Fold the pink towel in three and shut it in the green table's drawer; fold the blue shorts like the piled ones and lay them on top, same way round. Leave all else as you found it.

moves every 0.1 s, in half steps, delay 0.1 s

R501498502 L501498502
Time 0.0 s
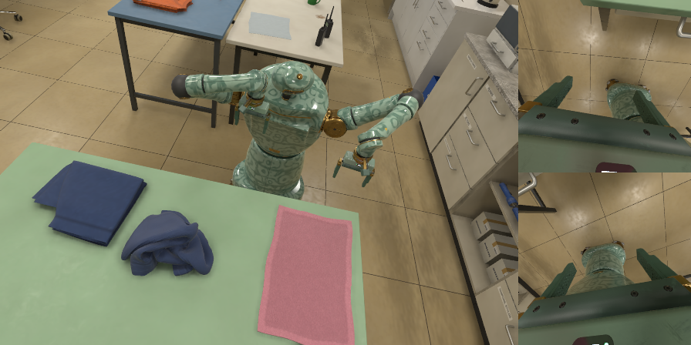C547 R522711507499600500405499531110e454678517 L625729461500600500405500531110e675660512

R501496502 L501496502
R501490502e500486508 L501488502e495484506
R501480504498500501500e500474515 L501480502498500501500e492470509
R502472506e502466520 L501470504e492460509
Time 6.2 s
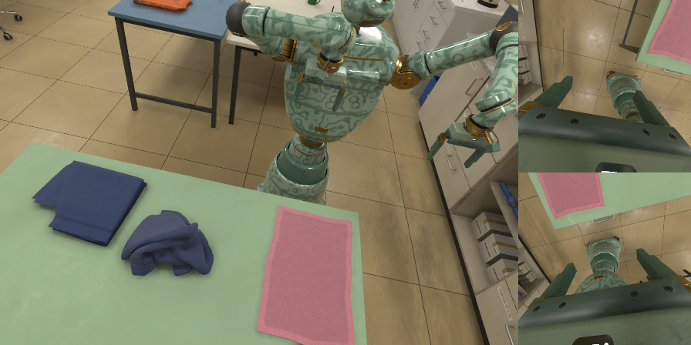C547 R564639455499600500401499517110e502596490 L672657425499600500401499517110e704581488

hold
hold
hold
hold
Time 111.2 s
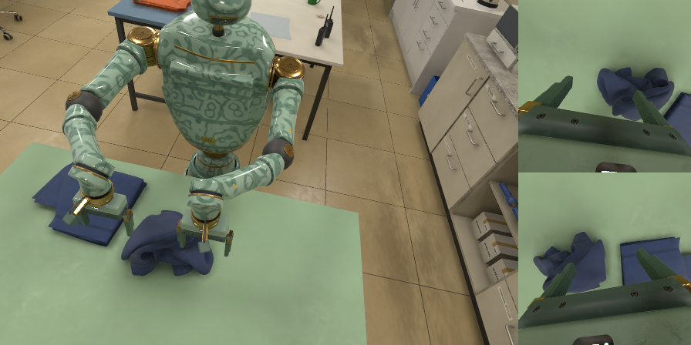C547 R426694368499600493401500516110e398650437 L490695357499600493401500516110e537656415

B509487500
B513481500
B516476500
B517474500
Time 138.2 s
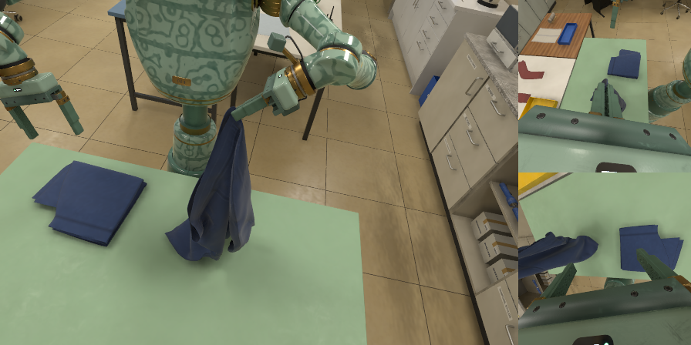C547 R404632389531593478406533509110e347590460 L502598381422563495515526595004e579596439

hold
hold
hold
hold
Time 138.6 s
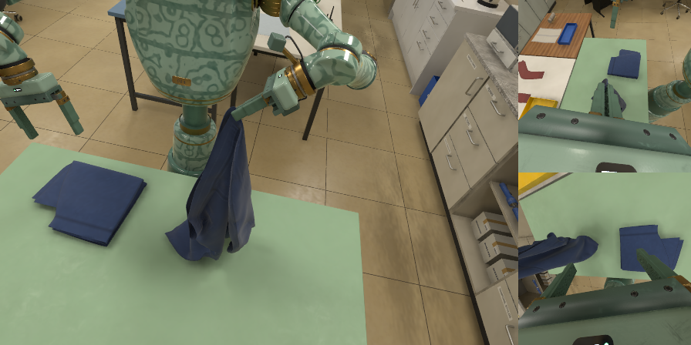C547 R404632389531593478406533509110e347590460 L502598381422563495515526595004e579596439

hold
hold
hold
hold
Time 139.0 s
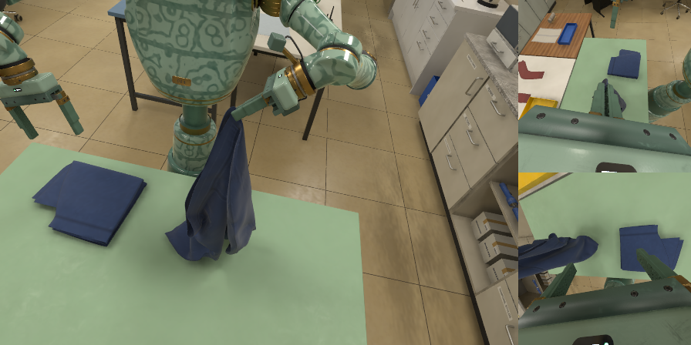C547 R404632389531593478406533509110e347590460 L502598381422563495515526595004e579596439

hold
hold
hold
hold
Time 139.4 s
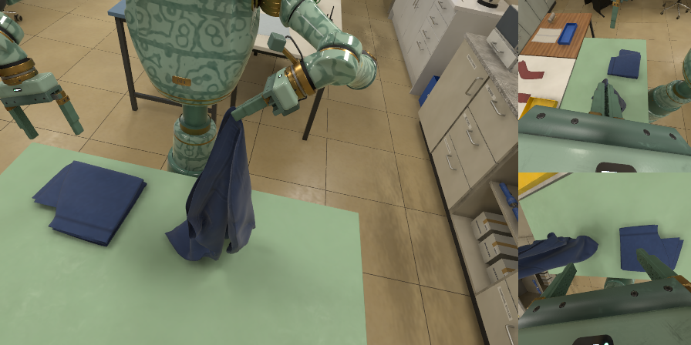C547 R404632389531593478406533509110e347590460 L502598381422563495515526595004e579596439

hold
hold
hold
R506502507493494496500 L501484504496504499500
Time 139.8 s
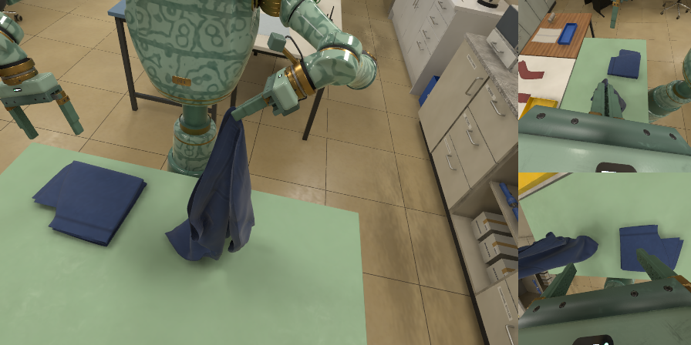C547 R404632389531593478406533509110e347590460 L502598381422563495515526595004e579596439

R513506515488488493496 L502468506493508498500
R514506519483486492500 L500460508491510498500
R512506519483486491500 L500460508489510499500
R514508519483484491500 L502460508489510499500
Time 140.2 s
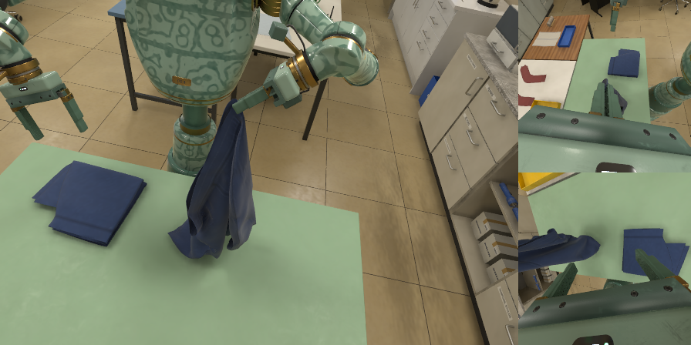C547 R406633392536589473407537500106e345593464 L502592382423563496520530593004e579593437

R515508516483486492496 L502462508489508499500
R515508516483486492500 L502462508489508499500
R514508519483486492500 L502462508489510497500
R514508519483486492500 L500460508491510497500
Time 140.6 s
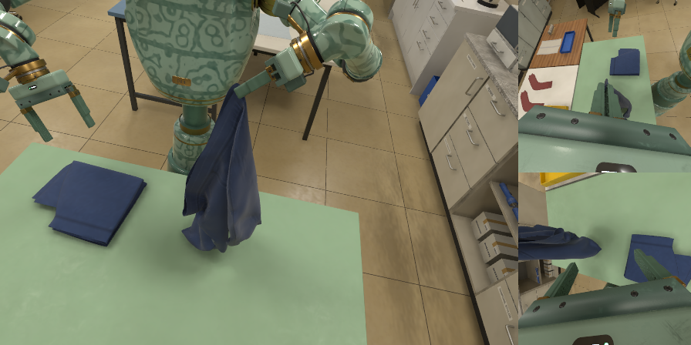C547 R410635395544583466410542485102e342597471 L502585383423564496527537589004e578590436

R513508517485486492496 L500462508491510498500
R515508516485486490500 L502474508489510499500
R516508518483486491500 L502488508487512498500
R516508518483486492500 L503494510485512498500
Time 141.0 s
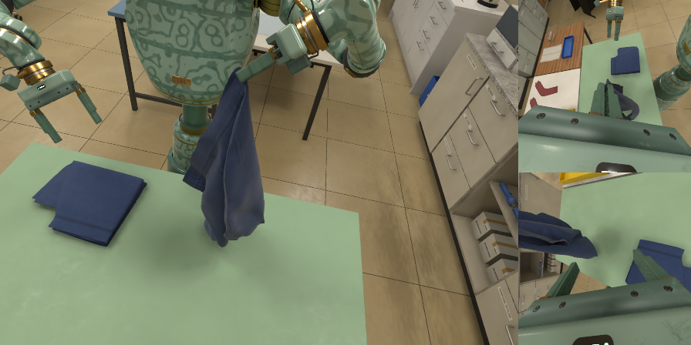C547 R412636399553576462415544471098e340601477 L503578385424565497534543584004e577586434

R513506517483486492496 L503494510485512498500
R514508519483486492500 L502494508487512498500
R514508519483486492500 L502494508486512496500
R516508518485486490500 L502494508486512496500
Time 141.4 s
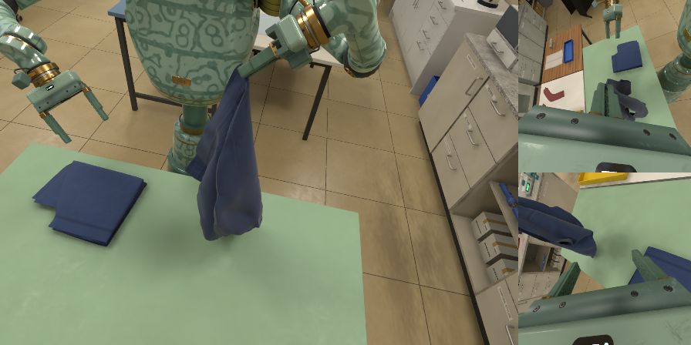C547 R416638402561567458422544456094e339604483 L503577387425567497542551575004e577586434

R516508518485486490496 L504494507487512498500
R515508516483486492500 L502494508487514498500
R514506519483486492500 L502494508487512498500
R514508519483486492500 L502494508487512498500
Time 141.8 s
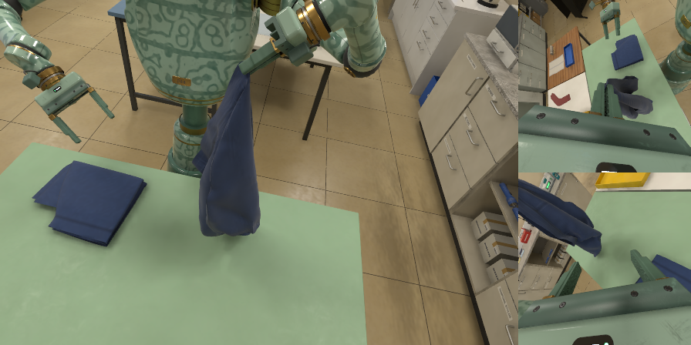C547 R419640406569558457429542443090e338607487 L504576388427568497550557565004e577586434

R514508519483486491496 L505494509486512496500
R516506518483484491500 L503494510484512496500
R516506518483484492500 L502494508485512498500
R515506516483486492500 L502494508487512498500
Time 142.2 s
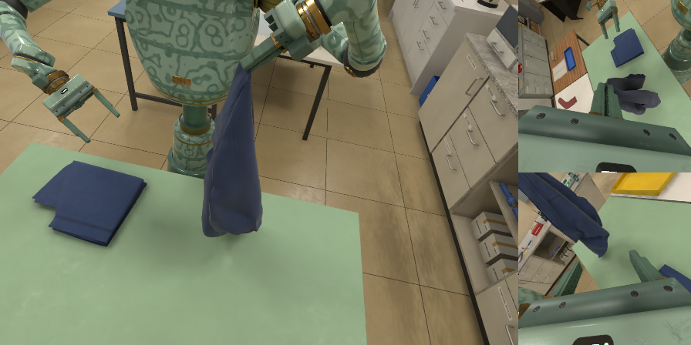C547 R422641410577548459439538431086e339611492 L504575389428570496557562554004e577586434

R516508518485486492496 L502494508487512498500
R516508518483486491500 L502494508487514498500
R514508519483486491500 L504494507487514498500
R514506519483486492500 L504492507487512498500
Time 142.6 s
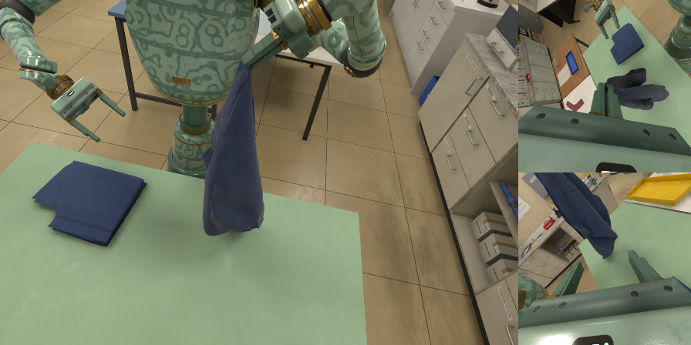C547 R425643413584539462449532420082e341616495 L505575391429571495563566542004e577586434

R516506518483486492496 L502494508486512496500
R515508516483486492500 L502494508486512496500
R516506518483486491500 L502494508487512498500
R516506518483486491500 L503494510485512498500
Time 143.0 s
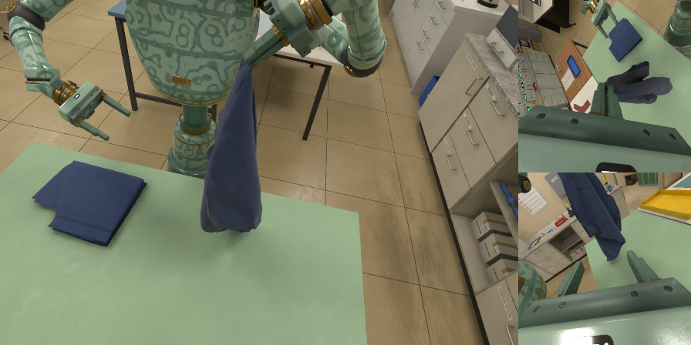C547 R428645417589529466459524412078e344622498 L505573392431572495568567529004e577586433

R514508519483486492496 L503494510485512498500
R515506516483486492500 L504494507487512498500
R515506516483486492500 L502494508487512498500
R513508517485486492500 L502494508487512498500
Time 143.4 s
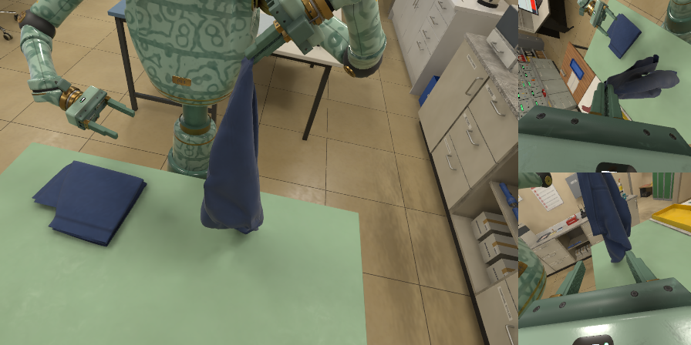C547 R431647420594520473470514406074e349628500 L506573394432573493571568515004e577586434

R514508519485486492496 L502494508486512496500
R516506518483486492500 L502494508486512496500
R513506517483486492500 L502494508487512498500
R509504510 L502496506491508498500
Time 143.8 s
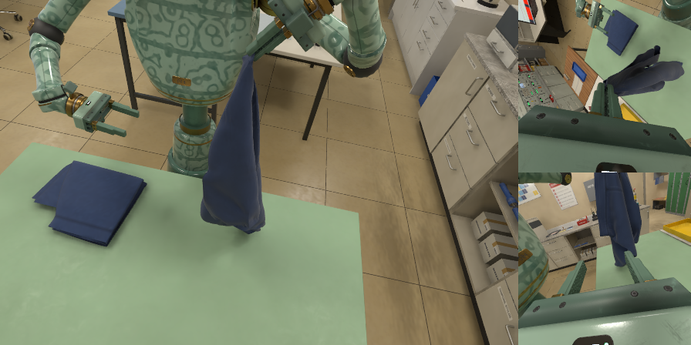C547 R434648424597512481480504402070e354632501 L507572395433574492574567502004e577586433

R503500503498498499500
R501498502
L500498500
hold
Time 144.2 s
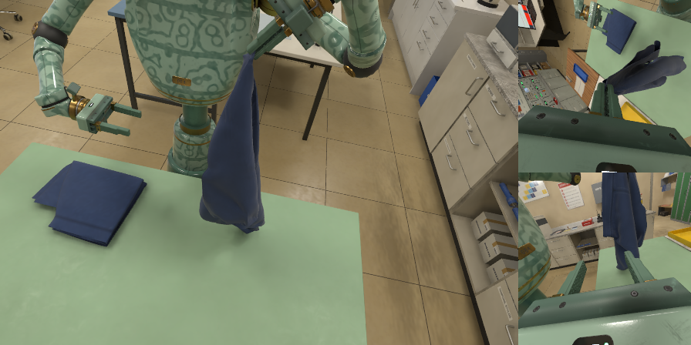C547 R435649425598509484484500401070e355634500 L507572396433574491575567497004e577586434

hold
hold
hold
hold
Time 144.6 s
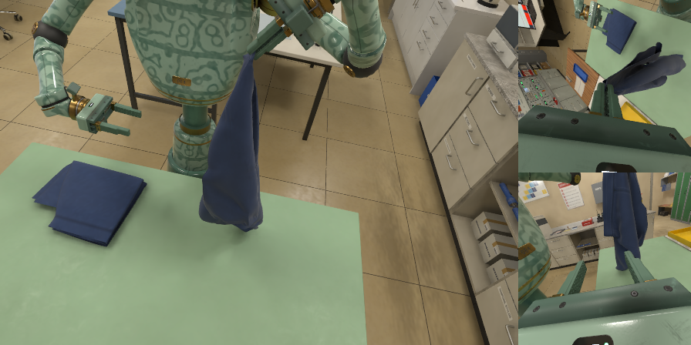C547 R435649425598509484484500401070e355634500 L507572395433574491575567497004e577586433

hold
hold
hold
hold
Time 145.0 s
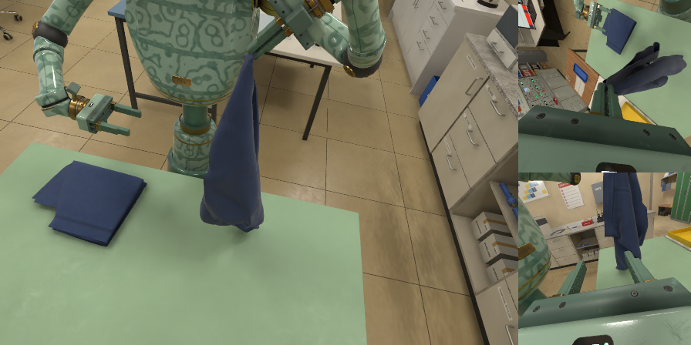C547 R435649425598509484484500401070e355634500 L507572395433574491575567497004e577586433

hold
hold
hold
hold
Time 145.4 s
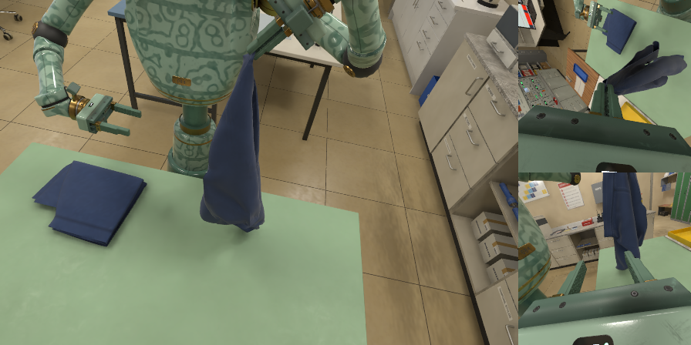C547 R435649425598509484484500401070e355634500 L507572395433574491575567497004e577586433

hold
hold
hold
hold
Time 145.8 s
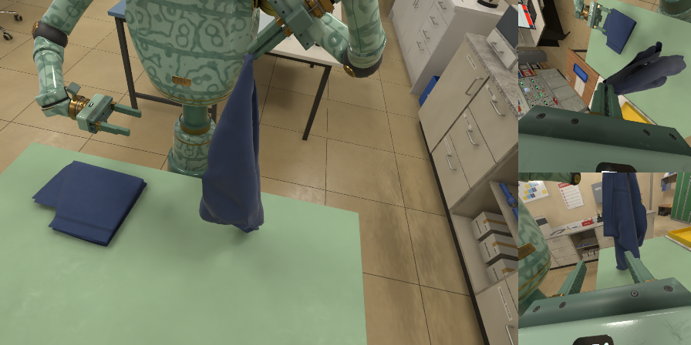C547 R435649425598509484484500401070e355634500 L507572395433574491575567497004e577586433

hold
hold
hold
hold
